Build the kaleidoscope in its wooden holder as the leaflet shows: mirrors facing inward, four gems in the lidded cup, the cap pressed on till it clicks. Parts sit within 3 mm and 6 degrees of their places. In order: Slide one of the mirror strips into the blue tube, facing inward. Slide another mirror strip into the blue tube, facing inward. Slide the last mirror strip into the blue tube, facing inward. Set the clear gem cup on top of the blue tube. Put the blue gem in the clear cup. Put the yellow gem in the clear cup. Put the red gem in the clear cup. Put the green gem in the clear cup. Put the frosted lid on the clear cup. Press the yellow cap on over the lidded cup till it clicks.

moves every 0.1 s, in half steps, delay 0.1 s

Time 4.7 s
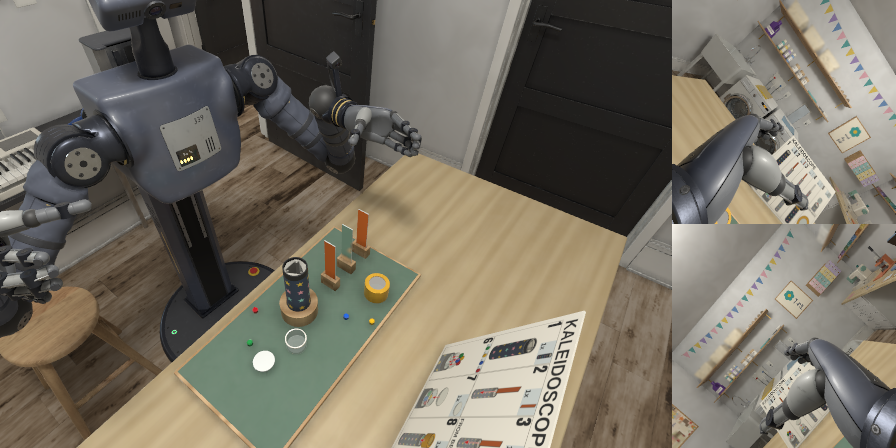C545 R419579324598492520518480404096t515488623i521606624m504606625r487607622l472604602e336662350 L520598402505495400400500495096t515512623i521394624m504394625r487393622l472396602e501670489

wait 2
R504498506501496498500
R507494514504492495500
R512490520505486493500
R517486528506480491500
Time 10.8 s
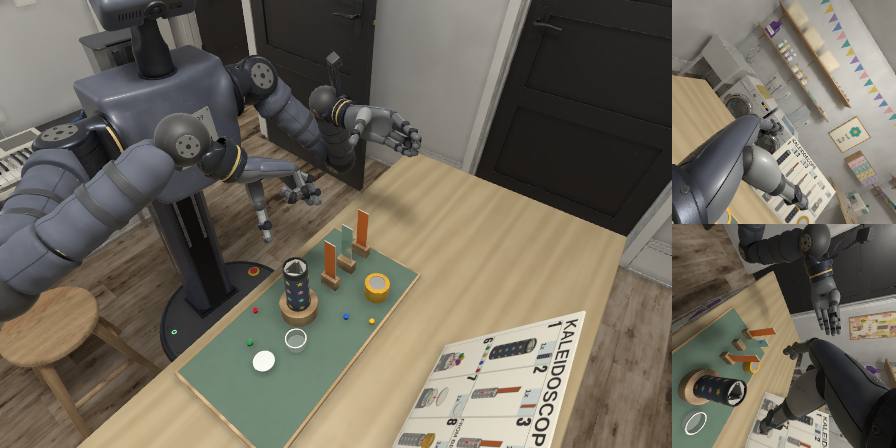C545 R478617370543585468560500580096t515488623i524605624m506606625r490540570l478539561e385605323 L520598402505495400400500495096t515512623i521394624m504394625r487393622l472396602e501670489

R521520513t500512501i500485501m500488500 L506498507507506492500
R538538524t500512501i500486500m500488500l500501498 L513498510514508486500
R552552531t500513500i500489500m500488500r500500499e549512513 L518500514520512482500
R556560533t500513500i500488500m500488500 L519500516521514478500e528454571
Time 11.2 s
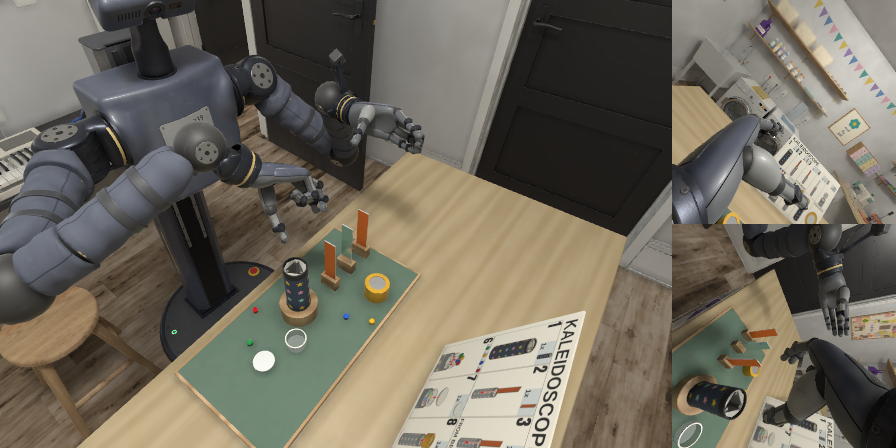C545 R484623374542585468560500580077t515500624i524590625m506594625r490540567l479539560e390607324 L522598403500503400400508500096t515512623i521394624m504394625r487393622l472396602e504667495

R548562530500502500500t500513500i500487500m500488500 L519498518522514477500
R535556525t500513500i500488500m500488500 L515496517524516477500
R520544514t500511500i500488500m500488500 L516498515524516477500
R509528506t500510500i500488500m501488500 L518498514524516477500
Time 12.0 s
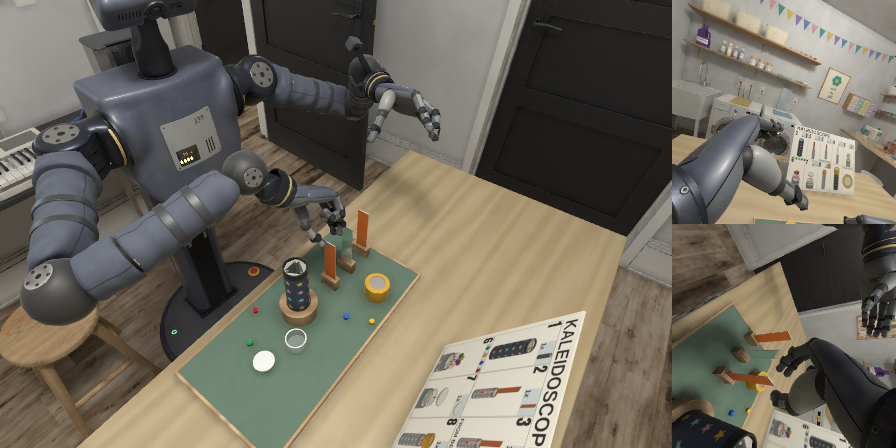C545 R494639380542585468561500579026t515526624i524567626m506568625r490540566l479539560e400614328 L529599411486542410412536531096t515512623i521394624m504394625r487393622l472396602e512643522

Rt500505499i499496499m500495499r500500499l500500499 L516500513524516477500
Rt500502500i500499500m500499500l500499500 L516500513524514477500
Rl500499500 L516500513524514477500
Rm500502500 L516500513525516475500
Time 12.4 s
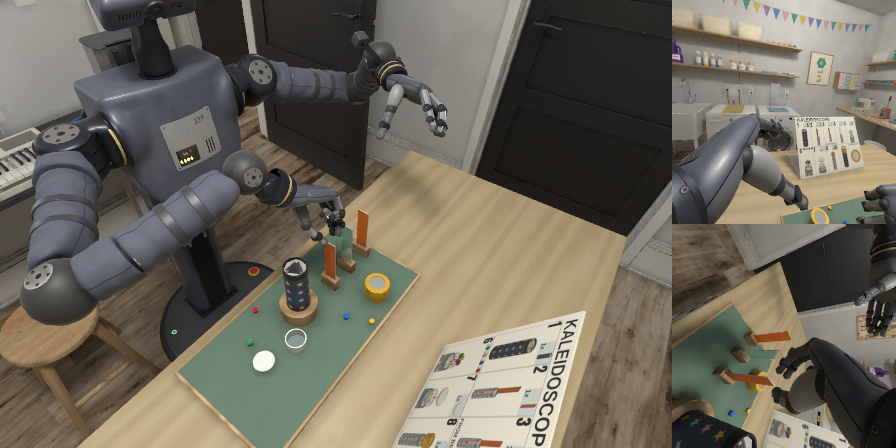C545 R494639380542585468561500579020t515529624i523564625m506564625r490540566l479539559e400614328 L533600414485560422424543548096t515512623i521394624m504394625r487393622l472396602e514633527

Ri500501500m500501500 L516502513525516475500
Rl500501500 L515504512524514477500
Rr500500501 L513504511524514477500
L513502511522516477500
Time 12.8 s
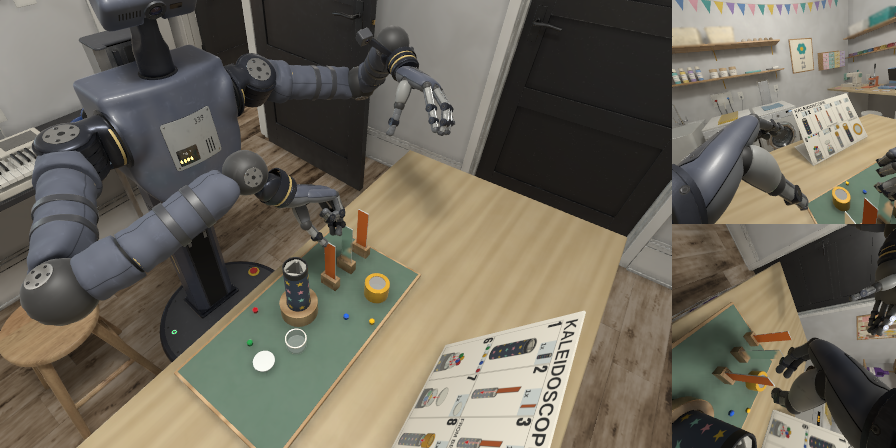C545 R494639380542585468561500579022t515529624i524565625m506565625r490540566l478539559e400614328 L536601417488576437438544565096t515512623i521394624m504394625r487393622l472396602e516628525

L515502512523516475500
L515504512525514475500
L513504511524514477500
L513506510524514477500
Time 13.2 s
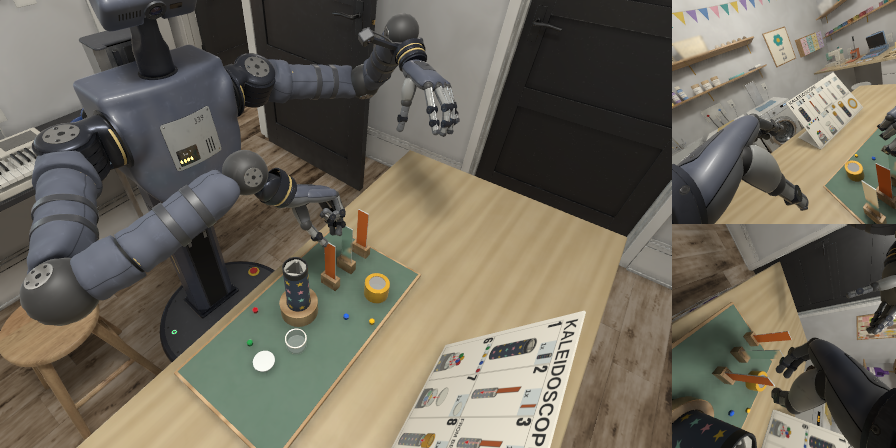C545 R494639380542585468561500579022t515529624i524565625m506565625r490540566l478539560e400614328 L540603421497588453455541579096t515512623i521394624m504394625r487393622l472396602e519625521

L513506511524514477500
L513506511524516477500
L513508511525516475500
L513508511525514475500
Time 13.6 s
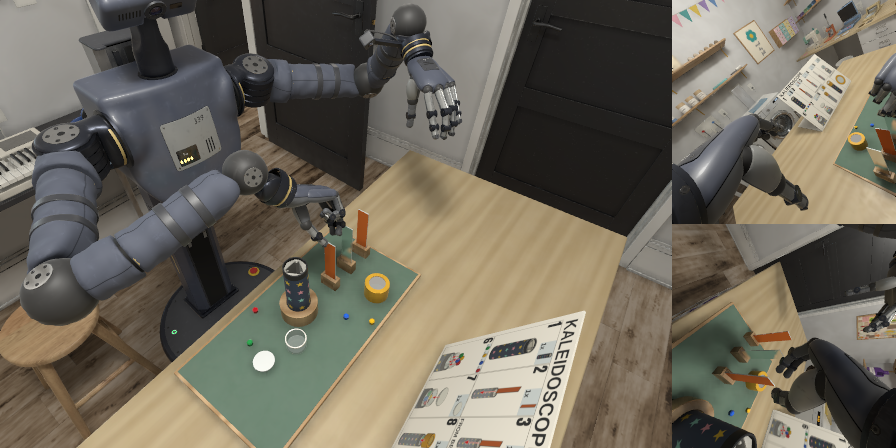C545 R494639380542585468561500579022t515529624i524565625m506565625r490540566l478539560e400614328 L543604424508595470471531591096t515512623i521394624m504394625r487393622l472396602e521622517

L512510509524514477500
L510512508522516477500
L509514510522516477500
L507516509524514477500
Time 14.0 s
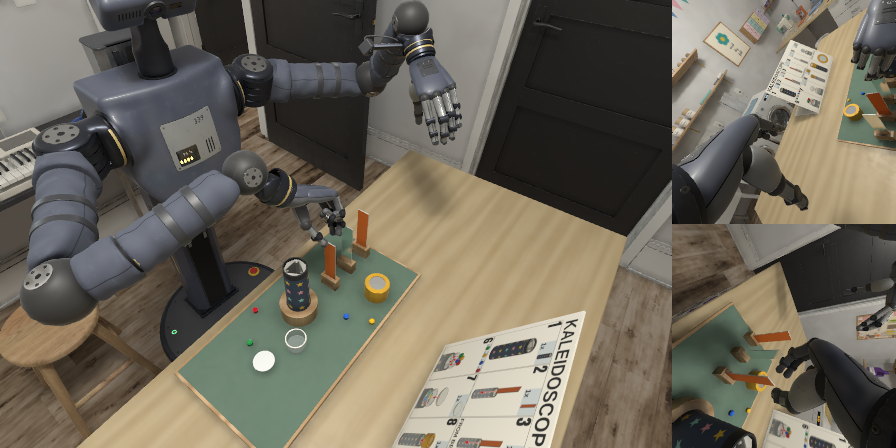C545 R494639380542585468561500579022t515529624i524565625m506565625r490540566l478539560e400614328 L546607427523596486487518598096t515512623i521394624m504394625r487393622l472396602e522619513

L504516506523512479500
L501516503518512481500
L502512501514510486500
L500508500509506493500
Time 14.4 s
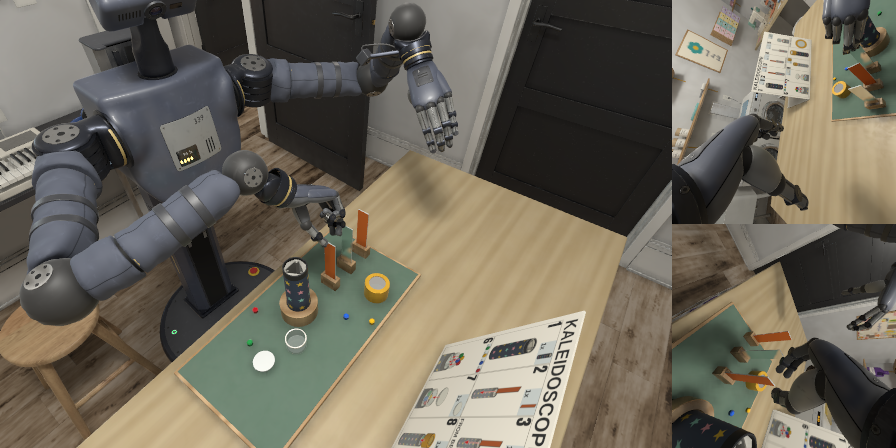C545 R494639380542585468561500579022t515529624i524565625m506565625r490540566l478539560e400614328 L548611429537593498498503600096t515512623i521394624m504394625r487393622l472396602e523618511

L500502500503502497500
hold
hold
R500514500
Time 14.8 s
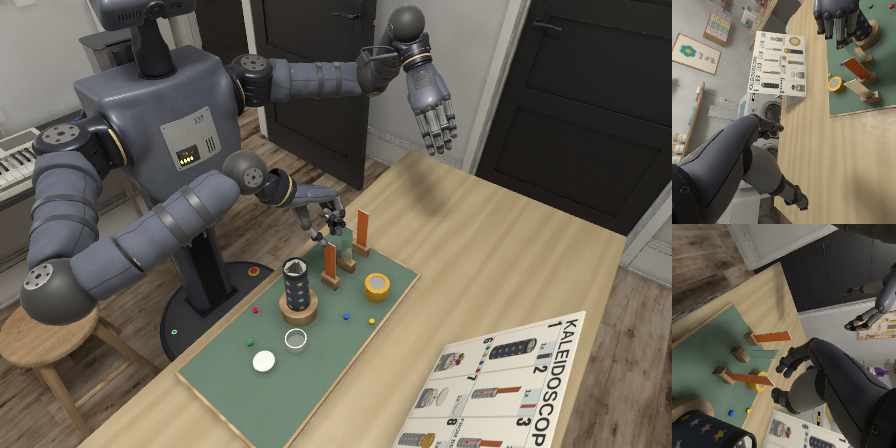C545 R494639380542585468561500579022t515529624i524565625m506565625r490540566l478539560e400614328 L548611429539592500500500600096t515512623i521394624m504394625r487393622l472396602e523618511

R500528500
R500530500
R500524500
R500514500
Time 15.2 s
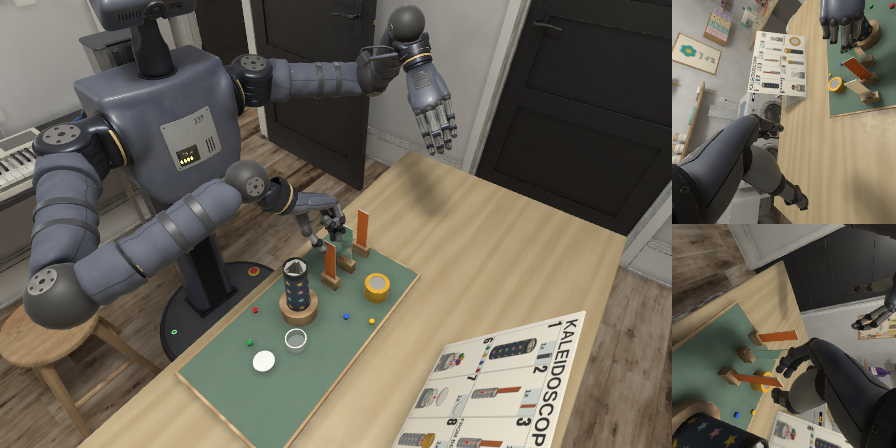C545 R495644380542585468561500579022t515529624i524565625m506565625r490540566l478539560e400617328 L548611429539592500500500600096t515512623i521394624m504394625r487393622l472396602e523618511

hold
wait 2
Rt500505500i500495500m500495500
hold
Rt500505500i500495500m500495500
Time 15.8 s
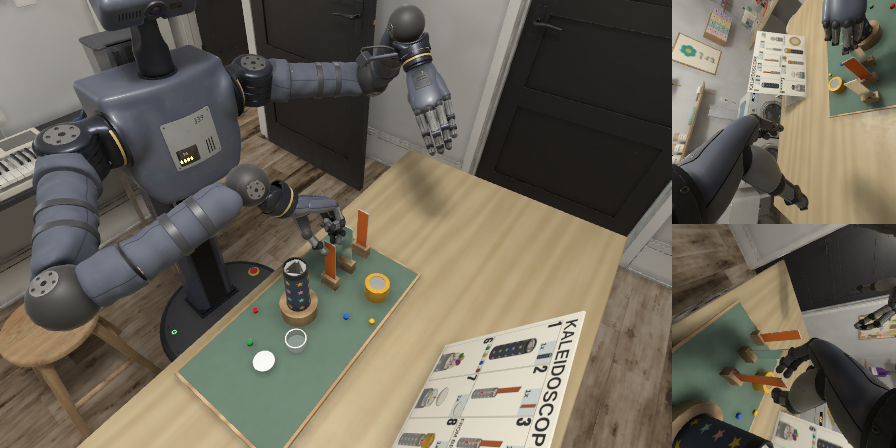C545 R495645380542585468561500579020t515529624i524565625m506565625r490540566l478539560e400618328 L548611429539592500500500600096t515512623i521394624m504394625r487393622l472396602e523618511

Rt500505500i500495500m500495500
Rt500504500i500495500m500495500
Rt500505500i500495500m500495500
Rt500505500i500494500m500495500
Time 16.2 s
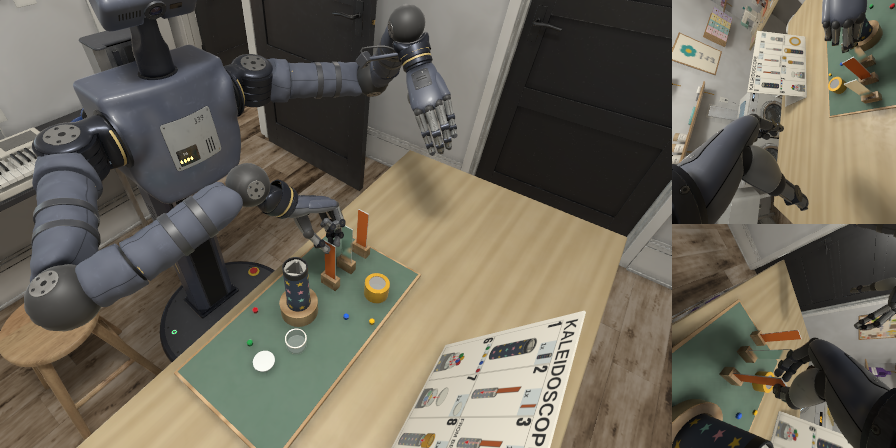C545 R495645380542585468561500579007t515536625i524558626m506558625r490540566l478539560e400618328 L548611429539592500500500600096t515512623i521394624m504394625r487393622l472396602e523618511

Rt500505500i500494500m500495500
R498488499t500505500m500496500
R498468499t500504499i499498499m500498499r500500499
R500450500502498501500t501509496i499497498m499497497r500500497l501500498
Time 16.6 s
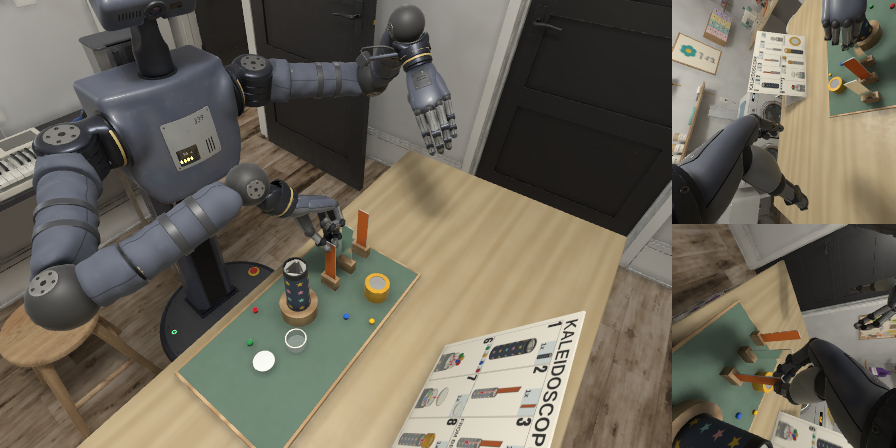C545 R494644380542585468561500579000t515539625i524553626m507553626r490540566l478539560e400617328 L548611429539592500500500600096t515512623i521394624m504394625r487393622l472396602e523618511

R500442500501496503500
R500436496504490506500t501510497i499494498m499494498r500500497l501500497
R501422492508482512500r500500497
R499412487512476518500r500500497l501500498
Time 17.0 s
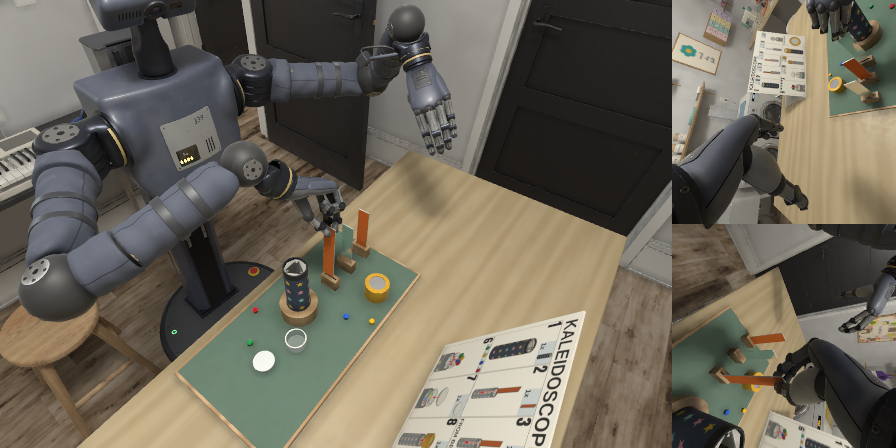C545 R494632380541586471558500582000t515540624i524553626m506553625r490540564l479539557e401611328 L548611429539592500500500600096t515512623i521394624m504394625r487393622l472396602e523618511

R495406479513474520500m500495498r500500497l500500498
R492408465513472520500
R489416452514472519500r500500497l500500498
R486438438512472518500
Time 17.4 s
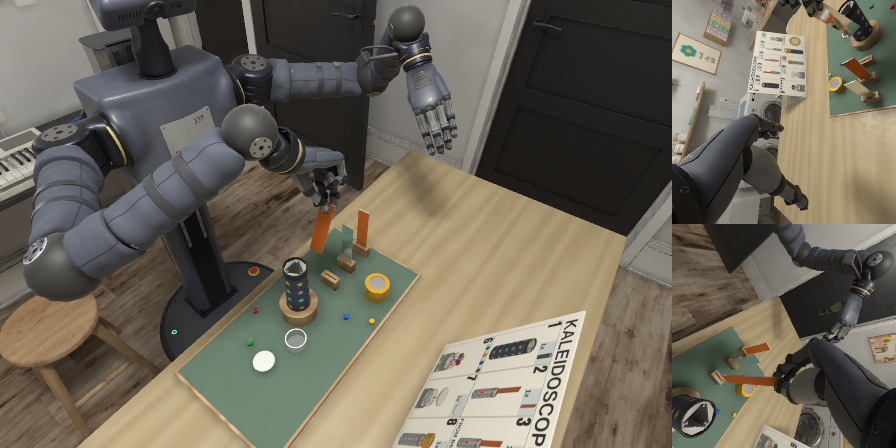C545 R493612375532594486541499591000t515539625i524552626m506552626r490540560l479539555e407602331 L548611429539592500500500600096t515512623i521394624m504394625r487393622l472396602e523618511

R482466426510474517500r500501498l500501498
R485494436509480514500
R490514460506486511500
R495520481503492508500r499501499l500501499e504502501
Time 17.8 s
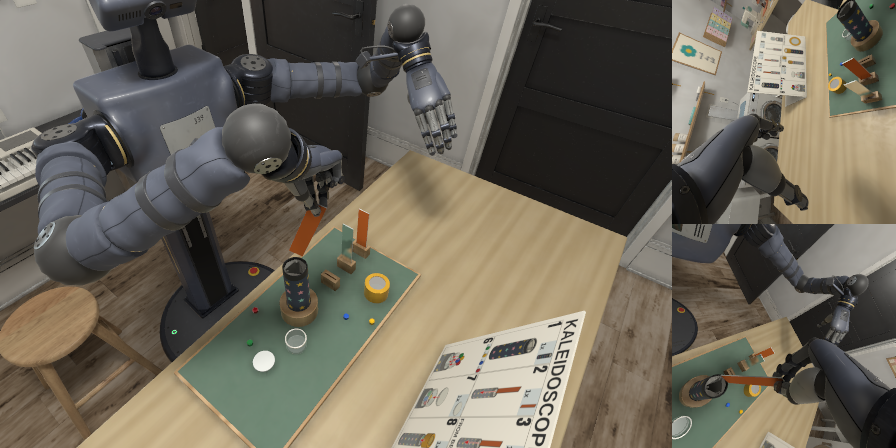C545 R489604361522598501523494597000t515539625i524552626m506552626r490541558l479540553e411598334 L548611429539592500500500600096t515512623i521394624m504394625r487393622l472396602e523618511

R498514493
R499506497499500502500
Rr500501499
hold
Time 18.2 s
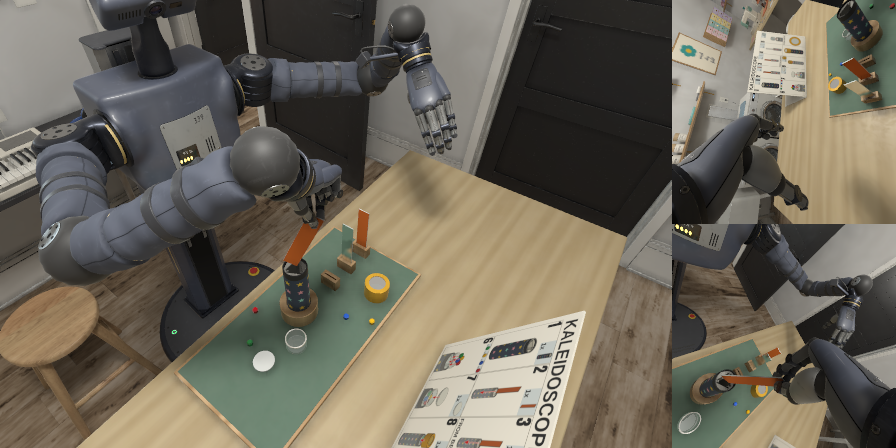C545 R489607359518598503519494598000t515539625i524552626m506552626r490541557l478541552e411599334 L548611429539592500500500600096t515512623i521394624m504394625r487393622l472396602e523618511

hold
R502510501498498499500
R502520501498496499500
R502522501
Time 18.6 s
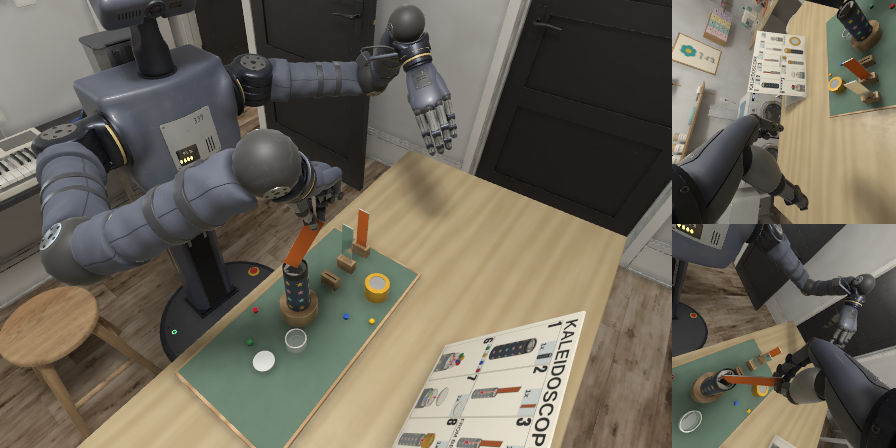C545 R489608359518598502518494598000t515539625i524552626m506552626r490542557l478541552e412599334 L548611429539592500500500600096t515512623i521394624m504394625r487393622l472396602e523618511

R501518498500498500500
R499512491
R498504488499500497500
R494498493497500490500
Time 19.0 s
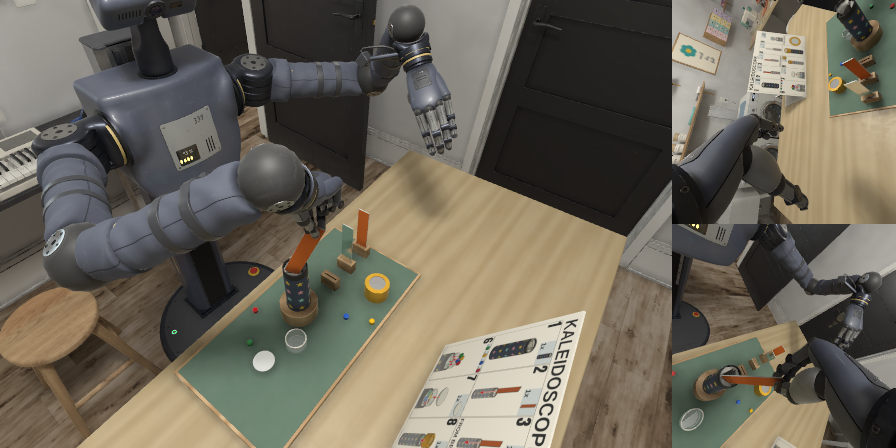C545 R489612358518598502517495598000t515539625i524552626m506552626r490542557l478541552e411602333 L548611429539592500500500600096t515512623i521394624m504394625r487393622l472396602e523618511

R487494501497498481500
R476496506497494475500
R467498506497488471500
R464502505497490471500
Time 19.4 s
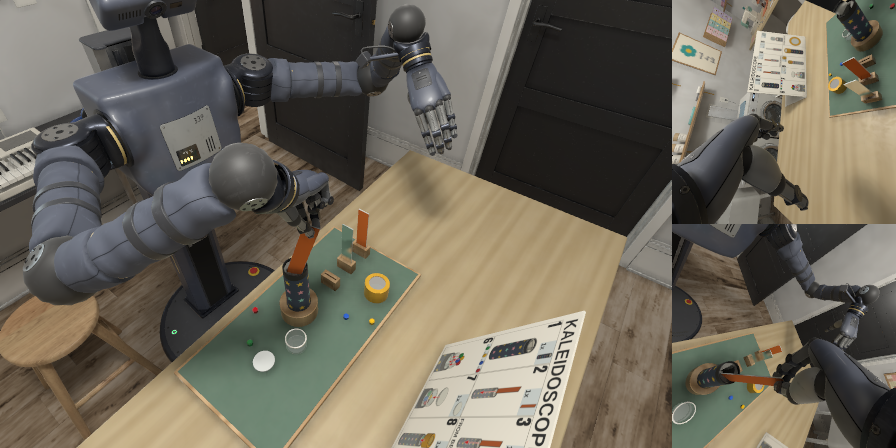C545 R486611358533594501513495599000t515539625i524552626m506552626r490542557l478541552e405605330 L548611429539592500500500600096t515512623i521394624m504394625r487393622l472396602e523618511

R464506505498496473500e437526475
R467510508498502478500e436526481
R472510510498506482500
R484506507500504489500
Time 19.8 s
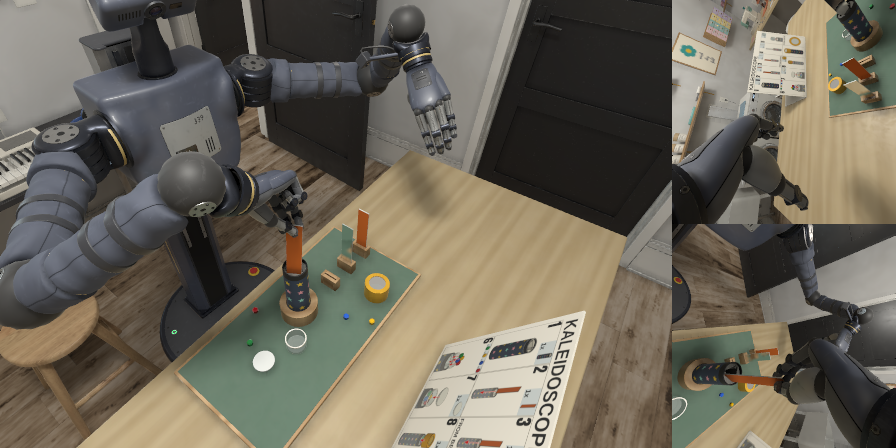C545 R479612359551586499510495599000t515539625i524552626m506552626r490542557l478541552e392611325 L548611429539592500500500600096t515512623i521394624m504394625r487393622l472396602e523618511

hold
hold
hold
R500522500
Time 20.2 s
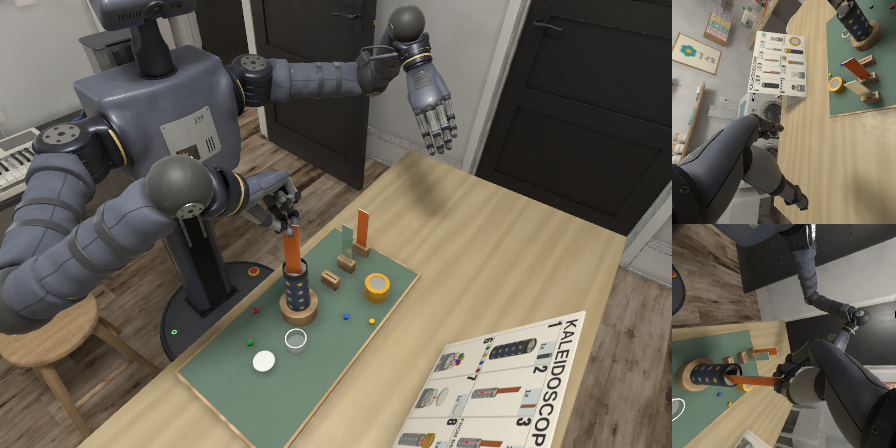C545 R478612360553584499511495599000t515539625i524552626m506552626r490542557l478541552e388613324 L548611429539592500500500600096t515512623i521394624m504394625r487393622l472396602e523618511

R498546499
R498560499
R501564498
R500568500
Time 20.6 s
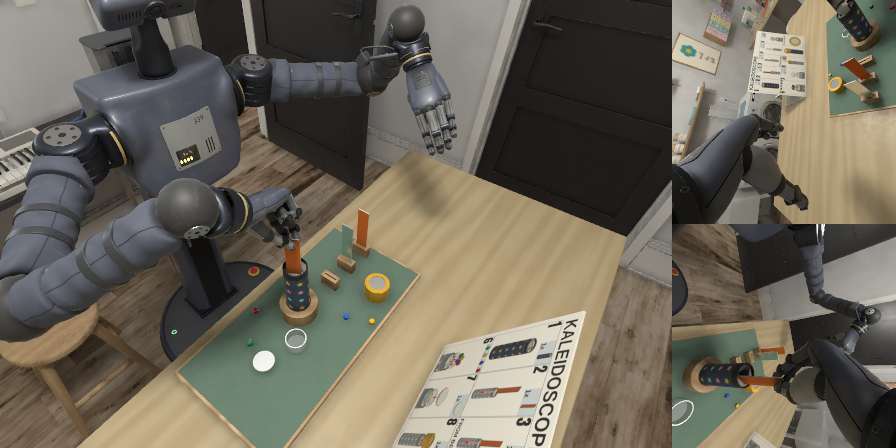C545 R478623360553585499511495599000t515539625i524552626m506552626r490542557l478541552e386618324 L548611429539592500500500600096t515512623i521394624m504394625r487393622l472396602e523618511

R499564502e480526501
R499552502
R498538499
R500520500
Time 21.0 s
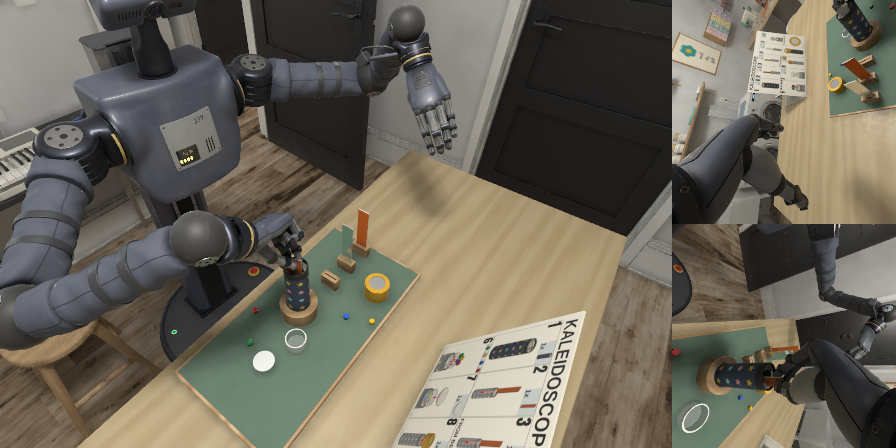C545 R478636360553584499511495599000t515539625i524552626m506552626r490542557l478541552e382625324 L548611429539592500500500600096t515512623i521394624m504394625r487393622l472396602e523618511

R500506500
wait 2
Rt501508498i499497499m500496498
Rt500503499i500499499m500499499
Rt500499500i500501500m500501500
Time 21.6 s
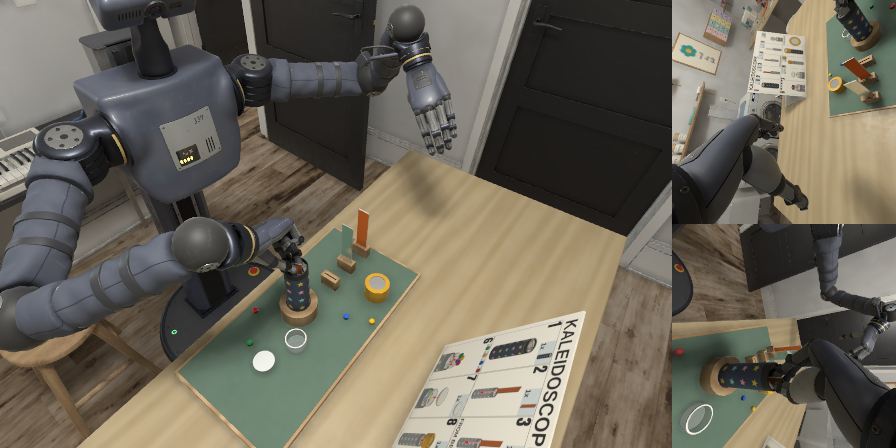C545 R478637360553585499511495599000t515539625i524552626m507552626r490542557l478541552e381626324 L548611429539592500500500600096t515512623i521394624m504394625r487393622l472396602e523618511

Rt500498500i500502500m500502500
Rt500497500i500503500m500503500
Rt500496500i500504500m500504500
Rt500489500i500511500m500511500r500499502l500500502
Rt500492500r500498506l500499503
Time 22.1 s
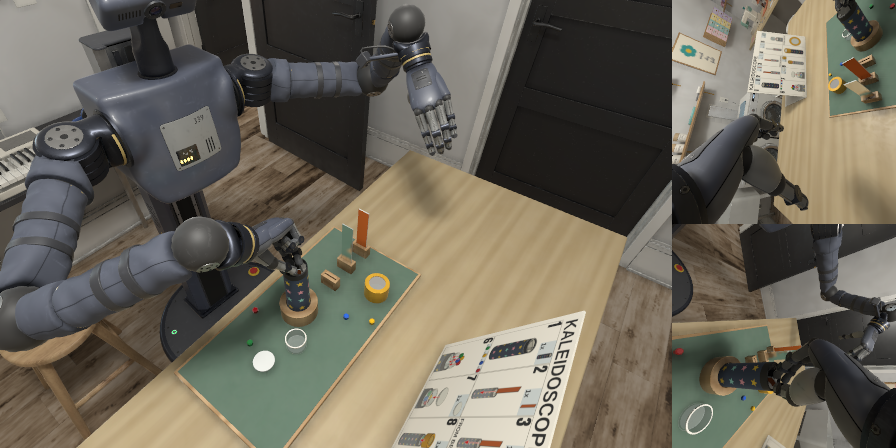C545 R478637360553585499511495599005t515536625i524555626m507556626r490542557l478541552e381626324 L548611429539592500500500600096t515512623i521394624m504394625r487393622l472396602e523618511

Rt500494499m500507499r500500505
Ri499503500r500499503l501498504
Rr500500502
Rr500500502l501499503
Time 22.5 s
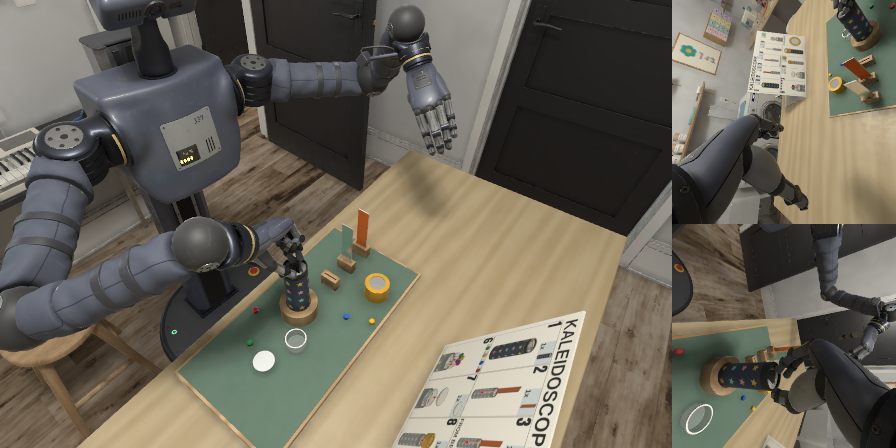C545 R478637360553585499511495599022t515528624i524565626m507565625r490541562l478539556e381626324 L548611429539592500500500600096t515512623i521394624m504394625r487393622l472396602e523618511

Rr500500502
Rr500500502l500500502
R502496501500502500500r500500502
R506478507500504500500r500500502
R512462518499508502500
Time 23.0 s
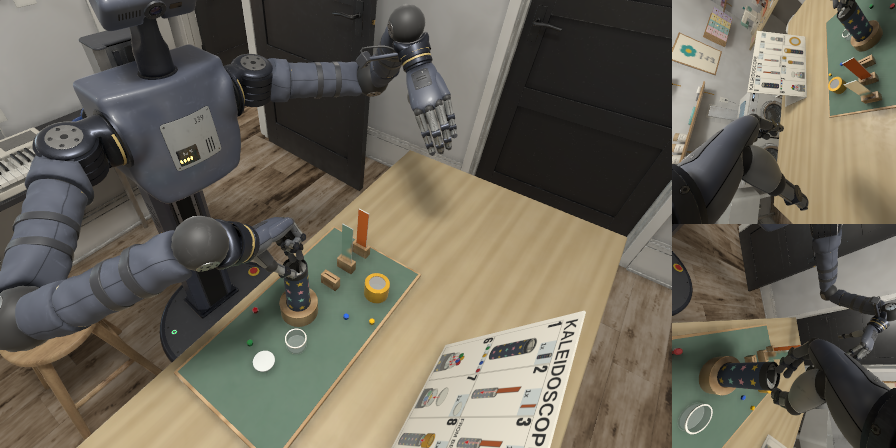C545 R478636360553585498512494599023t515528624i523565626m507565625r490541565l479539559e382626324 L548611429539592500500500600096t515512623i521394624m504394625r487393622l472396602e523618511

R531462540500514504500
R550472563500520506500
R560484576500524506500
R563494579500526506500e574470521
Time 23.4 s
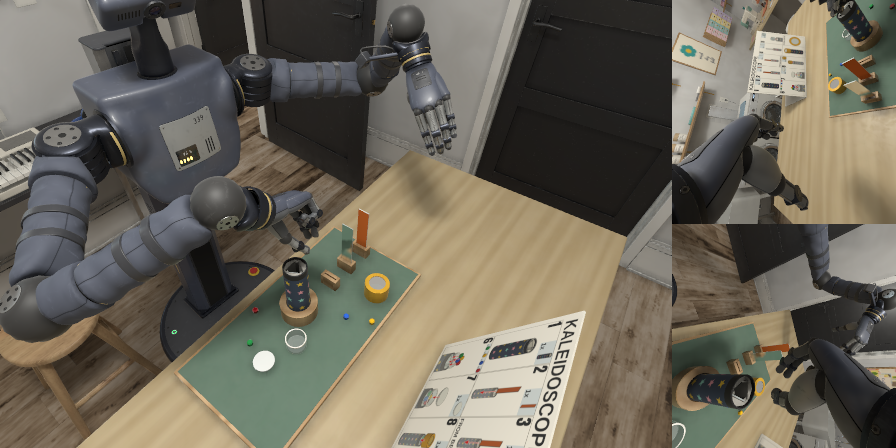C545 R486629370549587492524496597023t515528624i523565626m507565625r490541566l478539559e391621325 L548611429539592500500500600096t515512623i521394624m504394625r487393622l472396602e523618511

R563500579500526506500e576466526
R561506578502526507500e579472534
R562512576502526507500e581480541
R563516575500524506500e578480546
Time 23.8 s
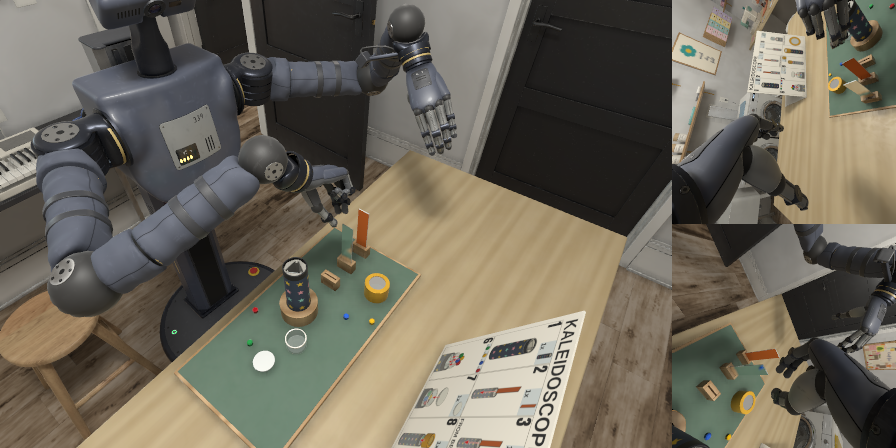C545 R500630387541589483543497590023t515528624i523565626m507565625r490541566l478539559e408614331 L548611429539592500500500600096t515512623i521394624m504394625r487393622l472396602e523617511

R558524570500522504500e571482548
R549528560500522504500e558490544
R531528540501516503500 L498500499
R517524522499510502500
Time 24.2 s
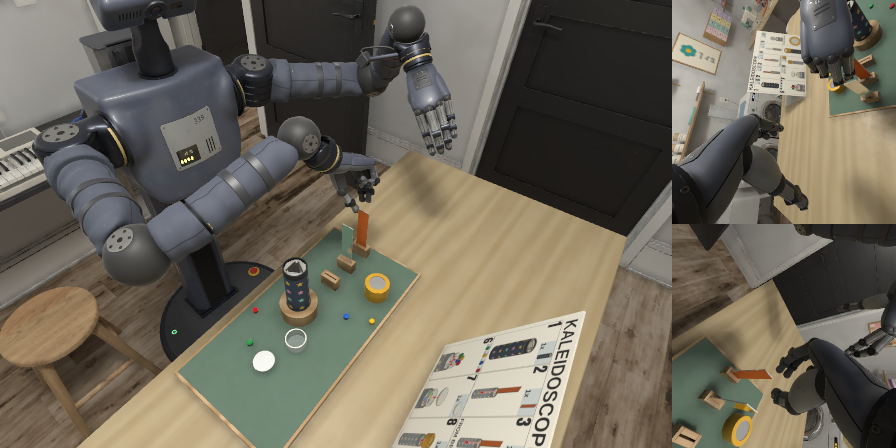C545 R511635402534591477558500582023t515528624i523565626m507565625r490541566l478539559e423611342 L548611429539592500500500600096t515512623i521394624m504394625r487393622l472396602e523618511

R508518507500506500500
R501508503
R500504500500500500500
hold
